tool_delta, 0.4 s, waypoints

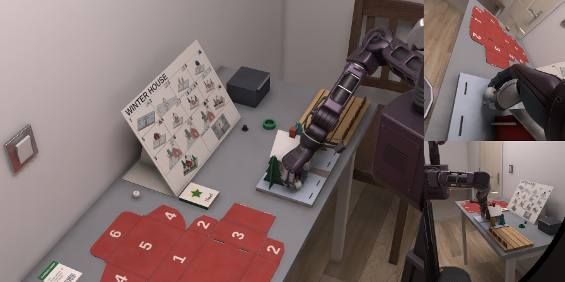R 180 1205 1280, -2 100 -1, -85 -2 -53, 21, tips 13 20 104, 20 52 106, 5 54 106, -8 35 51, -18 34 46. Base. Camera 1242, -3 63 78, 100 5 0

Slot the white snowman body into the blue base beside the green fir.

R500500504500500500485t500504500i499497499m500498499r500500500l500500500
